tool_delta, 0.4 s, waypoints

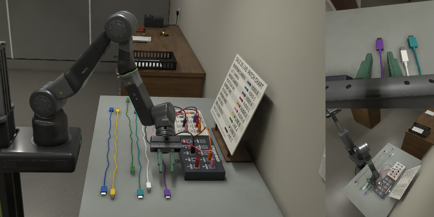R 56 743 1183, 6 62 -78, -100 0 -8, 29. Base. Camera 1664, 2 39 92, 100 -6 0

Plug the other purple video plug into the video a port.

R514501531501501499500 B500500500
